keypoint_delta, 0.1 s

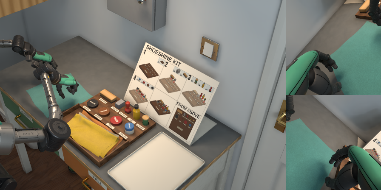R -345 1101 1309, 0 100 1, 70 -1 71, 34, tips 15 22 124, 24 71 126, 6 71 125, -10 40 66, -21 39 59. L -471 1103 1466, -1 100 -1, -88 -2 -47, 34, tips 15 -22 124, 24 -71 126, 7 -71 125, -10 -40 66, -21 -39 59. Base. Camera 1172, 0 65 76, 100 -1 0

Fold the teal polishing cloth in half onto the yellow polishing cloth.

R498518499504500504497500497t500500500i500500500m500500500r500500500l500500500 L500519500t500500500i500500500m500500500r500500499l500500500 B500500500
